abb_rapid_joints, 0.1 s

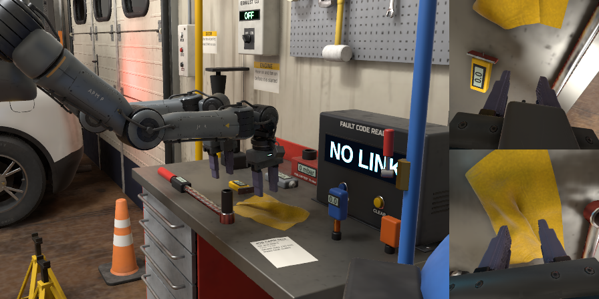R joints 45 -6 -7 48 -4 -88 -86, 672 -141 74, 8 1 -100, -98 -16 -8, 42. L joints 38 -11 -15 60 -25 -95 -37, 616 34 88, 10 2 -99, -98 -16 -10, 42. Torso joints 548. Base. Camera 13 -1309 493, 40 89 -22, 91 -41 0
T_ROB_R: MoveAbsJ [44.5,-6.2,-6.7,48.4,-4.0,-88.4,-86.3], vmax, fine, tool0;
T_ROB_R: g_MoveTo 42.4;
T_ROB_L: MoveAbsJ [38.3,-10.9,-14.9,59.7,-24.9,-94.6,-37.5], vmax, fine, tool0;
T_ROB_L: g_MoveTo 42.0;
Set_torso [548.4];
Set_base [0.0,0.0,0.0];

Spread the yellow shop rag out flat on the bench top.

T_ROB_R: MoveAbsJ [44.6,-6.3,-6.8,48.2,-4.0,-88.4,-86.3], vmax, fine, tool0;
T_ROB_L: MoveAbsJ [38.2,-10.8,-14.8,59.9,-25.0,-94.6,-37.5], vmax, fine, tool0;
Set_base [0.0,0.0,-4.9];
